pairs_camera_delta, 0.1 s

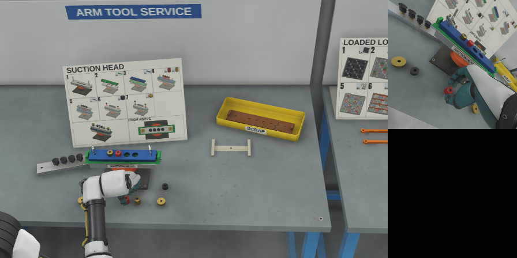R -224 222 1711, 5 71 70, 5 -70 71, 26, tips 15 26 124, 24 67 126, 6 68 125, -10 40 66, -21 39 60. Base. Camera 1379, -5 -71 -70

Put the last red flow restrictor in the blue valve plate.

position x=+0 y=+1 z=+1 grip=-8 thumb thumb_x=+0 thumb_y=+4 thumb_z=+0 index index_x=+0 index_y=-5 index_z=+0 middle middle_x=+0 middle_y=-5 middle_z=+0 ring ring_x=+0 ring_y=+0 ring_z=+0 little little_x=+0 little_y=+0 little_z=+0 | base forward=+0 left=+0 turn_left=+0.0
